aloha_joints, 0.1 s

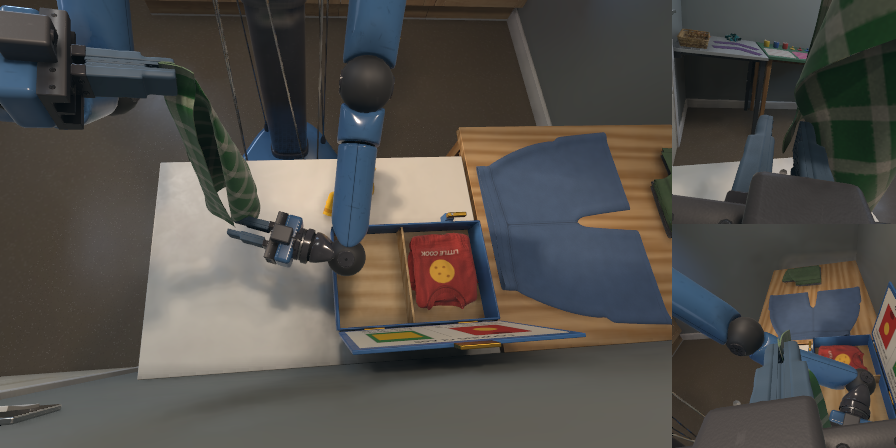R joints 9 40 110 98 -113 -31, 492 -75 654, -16 95 -27, 99 16 0, 3. L joints -8 38 31 85 -99 -112, 538 -71 295, -31 -95 -2, -95 31 0, 19. Torso joints 832. Base. Camera 751 64 947, -31 9 -95, 6 100 7
[-0.142, 0.657, 0.537, 1.486, -1.727, -1.954, 0.20, 0.157, 0.691, 1.918, 1.707, -1.968, -0.549, 0.03, 0.832, 0.000, 0.000, 0.000]

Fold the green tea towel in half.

[-0.157, 0.638, 0.573, 1.492, -1.720, -1.934, 0.20, 0.157, 0.692, 1.917, 1.707, -1.968, -0.550, 0.00, 0.832, 0.000, 0.000, 0.000]
